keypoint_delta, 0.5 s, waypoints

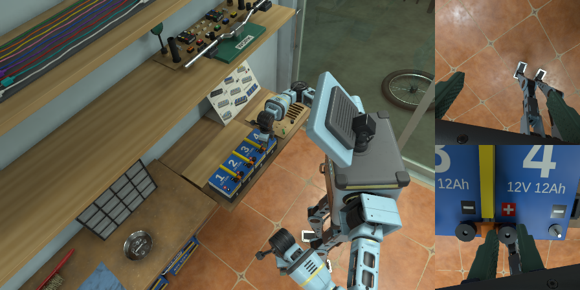R 88 1345 1002, 0 100 -1, 41 1 91, 24. L 80 1244 341, 0 100 0, -5 0 100, 104. Base. Camera 1474, -11 79 60, 99 14 0

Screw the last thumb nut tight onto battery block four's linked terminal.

R500500499498500540502500464 L500500500 B500500500
